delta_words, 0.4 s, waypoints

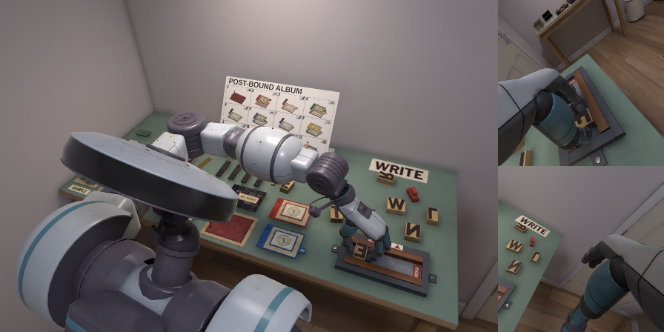R 548 516 467, 0 100 0, 50 0 87, 119, tips 21 -14 152, 30 130 154, 6 130 155. L 256 785 574, 1 100 2, -89 0 45, 31, tips 23 -33 153, 30 -84 154, 6 -84 155. Camera 817, -4 64 77, 100 6 0

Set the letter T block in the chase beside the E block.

R right 0t500500500 L right 1 up 29 away 2 open 23t499512500i500490500m500489500
